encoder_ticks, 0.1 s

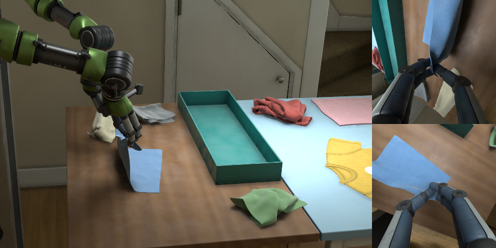R joints 1 -34 108 39 -81 42, 264 -140 139, 35 10 -93, 51 -85 10, 0, tips 0 -6 146, 12 -1 146, -12 3 147. L joints -51 -29 105 7 -81 50, 244 86 123, 52 0 -85, -85 -2 -52, 0, tips 0 5 146, 12 -6 148, -12 -5 146. Torso joints 835. Base. Camera 127 -1543 788, 18 90 -39, 98 -18 4
2055,1665,3275,2492,1121,2521,0,0,-6,146,12,-1,146,-12,3,147,1472,1715,3242,2132,1131,2617,0,0,5,146,12,-6,148,-12,-5,146,835,0,0,2048

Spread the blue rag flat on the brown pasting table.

2052,1678,3298,2455,1068,2443,0,0,8,138,12,-10,141,-12,-10,141,1503,1716,3274,2123,1105,2595,0,0,-11,138,12,9,141,-12,5,142,835,0,0,2048
